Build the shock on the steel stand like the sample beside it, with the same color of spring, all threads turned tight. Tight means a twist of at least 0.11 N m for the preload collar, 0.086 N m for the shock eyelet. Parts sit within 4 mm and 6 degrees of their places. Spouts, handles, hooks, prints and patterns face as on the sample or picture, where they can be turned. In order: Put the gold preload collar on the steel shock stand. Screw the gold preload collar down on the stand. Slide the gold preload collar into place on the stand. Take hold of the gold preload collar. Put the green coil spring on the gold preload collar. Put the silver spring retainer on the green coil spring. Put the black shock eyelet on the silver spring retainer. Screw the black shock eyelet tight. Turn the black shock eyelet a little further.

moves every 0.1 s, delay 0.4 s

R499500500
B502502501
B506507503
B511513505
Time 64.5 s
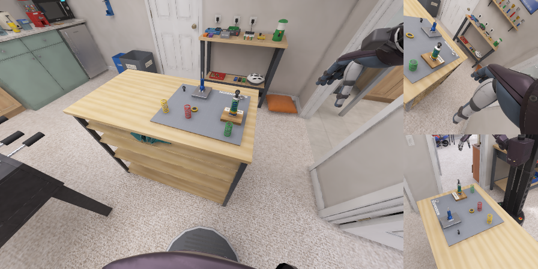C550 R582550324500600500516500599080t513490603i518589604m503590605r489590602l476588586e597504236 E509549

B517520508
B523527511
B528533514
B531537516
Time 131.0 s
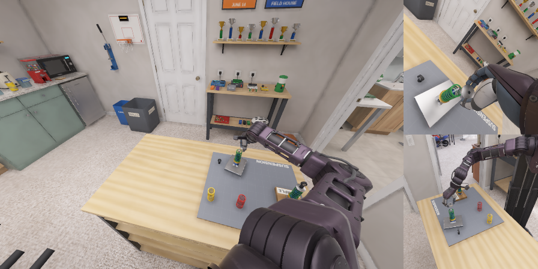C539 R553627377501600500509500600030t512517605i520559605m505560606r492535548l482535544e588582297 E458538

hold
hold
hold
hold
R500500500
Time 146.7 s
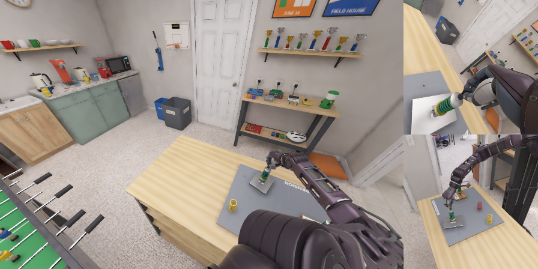C538 R591646365503599516499484599004t512530604i520547605m505547605r492535547l482535543e593598269 E458538

R499504499
Rm500494497r499501500
hold
R499503499
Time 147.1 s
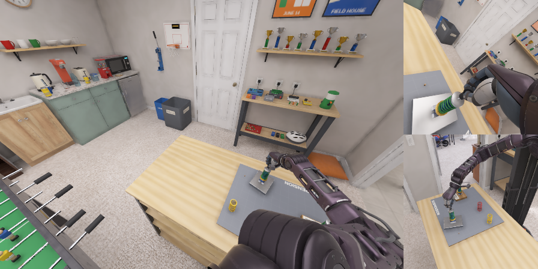C539 R591647365503599516499484599004t512531604i520547605m505547605r492535547l482535543e593598269 E458538

R499501499
R499499498501500500500
R499497497502500501500
R498496496503500502500
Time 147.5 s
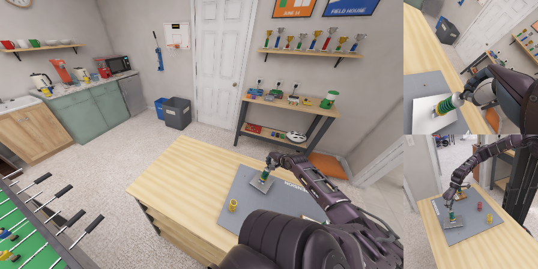C538 R591647365503599516499484599004t512531604i520547605m505547605r491536547l482535543e593599269 E458538

R497497496504501502500
R497498497
hold
R498498499
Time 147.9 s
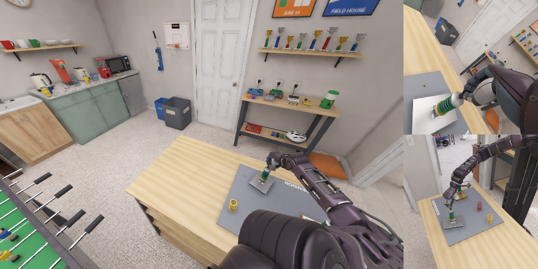C539 R591646363501598518500482598003t512531604i520547605m505547605r491536547l482535543e593599266 E458538

hold
hold
R499500501500499500500
Rt502510496
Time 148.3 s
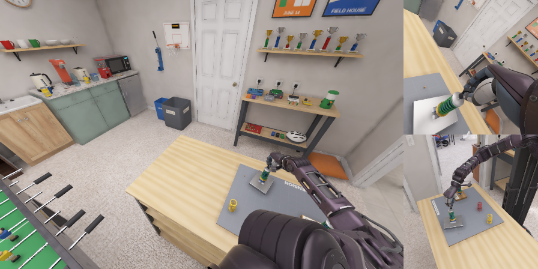C539 R591645363500598521501479598004t512530604i520547605m505547605r491536547l482535543e592600264 E458538

R500501501499499501500
R500501501
R500500501
hold
hold
